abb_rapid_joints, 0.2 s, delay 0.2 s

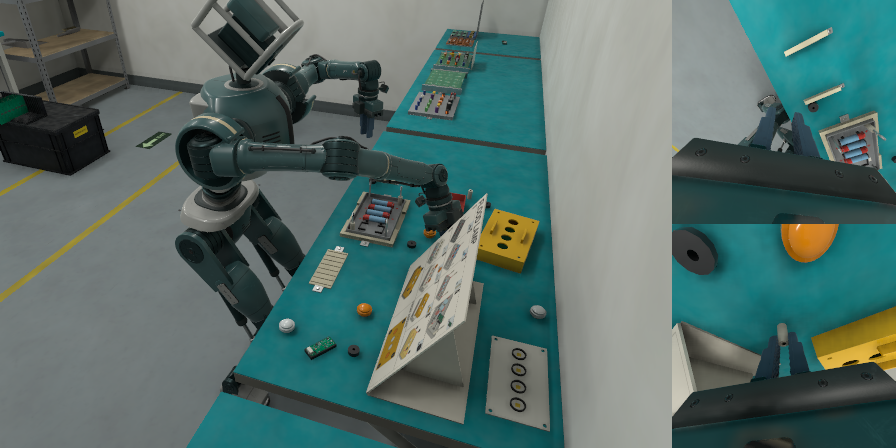R joints 96 -6 -126 53 -90 63 90, 629 -19 32, 39 -19 -90, 45 89 0, 13. L joints 120 100 -106 135 -84 102 -91, 272 378 150, 1 -1 -100, 79 -62 1, 24. Torso joints 335. Base. Camera 644 -1100 826, -25 78 -57, 95 32 2
T_ROB_R: MoveAbsJ [96.3,-5.6,-125.6,53.1,-89.8,62.9,89.8], vmax, fine, tool0;
T_ROB_R: g_MoveTo 13.4;
T_ROB_L: MoveAbsJ [120.2,99.7,-106.2,135.0,-83.8,102.3,-91.5], vmax, fine, tool0;
T_ROB_L: g_MoveTo 24.0;
Set_torso [334.7];
Set_base [0.0,0.0,0.0];

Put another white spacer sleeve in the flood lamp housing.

T_ROB_R: MoveAbsJ [97.4,-5.2,-125.2,54.1,-89.5,63.5,89.8], vmax, fine, tool0;
T_ROB_R: g_MoveTo 0.1;
